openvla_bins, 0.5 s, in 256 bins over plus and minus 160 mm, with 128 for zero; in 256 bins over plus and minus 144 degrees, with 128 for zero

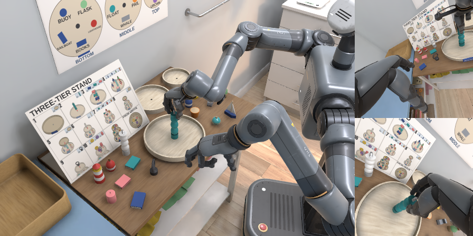R -12 -20 1233, 0 73 68, -64 -52 56, 28, tips 17 23 124, 25 68 124, 6 67 124, -13 41 58. L 95 128 902, 0 74 68, 98 14 -16, 96, tips 17 13 122, 29 -106 123, 6 -107 125, -13 -40 67. Base. Camera 970, 0 -74 -68

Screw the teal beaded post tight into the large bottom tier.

128 128 128 128 125 125 76 128 127 128 128 128 128 128 129 128 128 128 128 128 128 127 128 128 128 255 128 128 128 128 128 128 128 128 128 128 128 128 128 128 128
